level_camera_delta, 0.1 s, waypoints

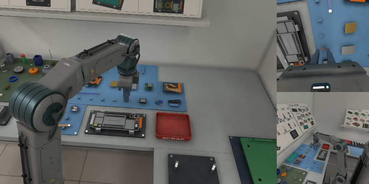R -27 630 666, 0 100 0, 9 0 100, 24. Base. Camera 666, 2 67 74, 100 -3 0

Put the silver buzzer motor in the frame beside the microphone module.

R501502500501500500500 B501500501
